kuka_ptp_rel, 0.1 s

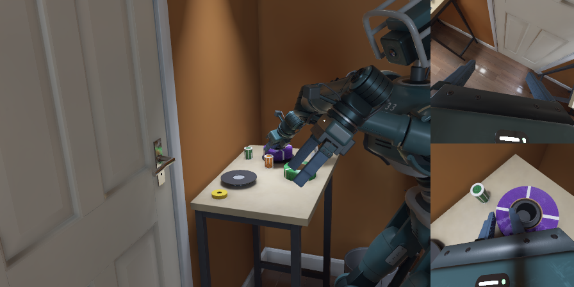R joints 101 95 -126 113 -150 62 94, 395 -578 58, 43 -55 -72, -79 -62 0, 30. L joints 105 -19 66 117 -73 -109 84, 417 440 372, 66 8 -75, -4 -99 -14, 110. Torso joints 365. Base. Camera 530 1272 719, 5 -95 -32, -100 -3 -6

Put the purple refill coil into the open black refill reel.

R: PTP_REL {A1 -0.05, A2 -0.09, A3 -0.05, A4 -0.08, A5 0.01, A6 -0.15, A7 0.17}
R: GRIP(39.8)
